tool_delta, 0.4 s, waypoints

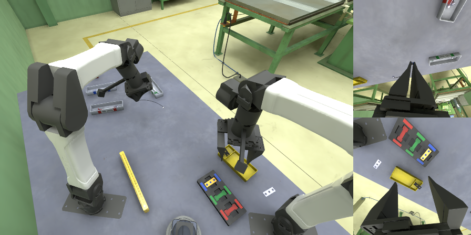R 179 504 265, 1 100 -2, -99 2 15, 75. L -168 519 549, 24 95 22, -20 -17 97, 6. Camera 642, 0 76 65, 100 0 0

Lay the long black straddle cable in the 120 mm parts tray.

R500500500500500500500 L604590493478496480495
